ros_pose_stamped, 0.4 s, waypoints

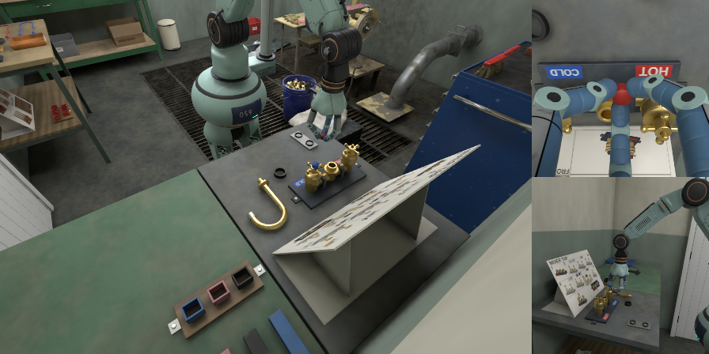R 505 20 131, 0 -1 -100, 52 85 0, 12, tips 0 -12 146, 13 7 145, -13 7 145. Base. Camera 919 -479 600, -57 39 -72, 57 82 0
pose: {position: {x: 0.5049, y: 0.0197, z: 0.1312}, orientation: {x: 0.271, y: 0.962, z: -0.002, w: 0.003}}
gripper: {position: 0.0118}
thumb: {thumb_x: 0.0000, thumb_y: -0.0122, thumb_z: 0.1456}
index: {index_x: 0.0131, index_y: 0.0073, index_z: 0.1455}
middle: {middle_x: -0.0126, middle_y: 0.0073, middle_z: 0.1453}
base: {forward: 0.0000, left: 0.0000, turn_left: 0.000}

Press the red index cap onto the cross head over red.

pose: {position: {x: 0.5687, y: 0.0649, z: 0.1616}, orientation: {x: 0.274, y: 0.962, z: -0.001, w: 0.001}}
gripper: {position: 0.0000}
thumb: {thumb_x: 0.0000, thumb_y: 0.0007, thumb_z: 0.1387}
index: {index_x: -0.0038, index_y: -0.0018, index_z: 0.1355}
middle: {middle_x: 0.0030, middle_y: -0.0016, middle_z: 0.1356}
base: {forward: -0.0002, left: 0.0003, turn_left: 0.000}
